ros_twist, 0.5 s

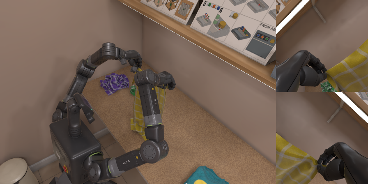R 509 -173 494, 31 3 -95, 95 8 31, 0, tips 17 44 122, 22 59 125, 4 58 125, -12 54 122, -28 56 109. L 509 56 496, 31 -2 -95, -95 8 -31, 0, tips 14 -44 124, 21 -56 126, 4 -54 124, -13 -49 121, -28 -52 109. Base. Camera -125 -786 1239, 45 60 -66, 79 -62 -2

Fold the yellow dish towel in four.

right_twist: {linear: {x: 0.077, y: 0.000, z: -0.138}, angular: {x: 0.00, y: 0.00, z: 0.00}}
right_gripper: {position: 0.000}
right_thumb: {thumb_x: 0.000, thumb_y: 0.000, thumb_z: 0.000}
right_index: {index_x: 0.000, index_y: 0.000, index_z: 0.000}
right_middle: {middle_x: 0.000, middle_y: 0.000, middle_z: 0.000}
right_ring: {ring_x: 0.000, ring_y: 0.000, ring_z: 0.000}
right_little: {little_x: 0.000, little_y: 0.000, little_z: 0.000}
left_twist: {linear: {x: 0.077, y: 0.001, z: -0.139}, angular: {x: 0.00, y: 0.00, z: 0.00}}
left_gripper: {position: 0.000}
left_thumb: {thumb_x: 0.000, thumb_y: 0.000, thumb_z: 0.000}
left_index: {index_x: 0.000, index_y: 0.000, index_z: 0.000}
left_middle: {middle_x: 0.000, middle_y: 0.000, middle_z: 0.000}
left_ring: {ring_x: 0.000, ring_y: 0.000, ring_z: 0.000}
left_little: {little_x: 0.000, little_y: 0.000, little_z: 0.000}
cmd_vel: {linear: {x: 0.000, y: 0.000}, angular: {z: 0.000}}
